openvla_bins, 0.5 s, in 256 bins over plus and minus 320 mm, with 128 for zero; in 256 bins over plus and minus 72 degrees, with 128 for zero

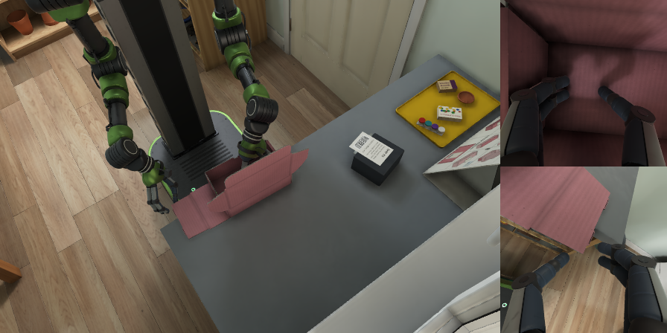R -266 125 1265, 36 88 30, -48 45 -75, 42, tips 0 -30 145, 12 29 147, -12 29 147. L 38 23 1271, 28 70 65, -86 49 -16, 42, tips 0 31 146, 12 -29 146, -12 -29 147. Base. Camera 1845, -9 -51 -86

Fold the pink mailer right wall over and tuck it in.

134 123 109 96 122 85 84 128 128 128 128 128 128 128 128 128 128 128 128 128 128 128 90 128 128 128 128 128 128 128 127 128 128 128 128
